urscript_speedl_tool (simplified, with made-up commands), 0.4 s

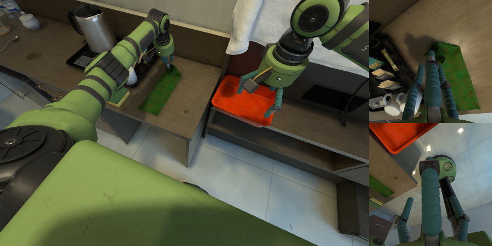R 215 354 277, 0 100 0, 92 0 -40, 102. L -82 518 637, 5 96 26, 92 6 -39, 34. Camera 587, 0 87 49, 100 0 0

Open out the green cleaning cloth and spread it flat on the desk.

right: speedl(in_tool([0.000, 0.000, 0.000, 0.00, 0.00, 0.00]), a=5)
right: rq_move(0)
left: speedl(in_tool([-0.010, -0.008, 0.064, 0.00, 0.00, 0.00]), a=5)
left: rq_move(169)
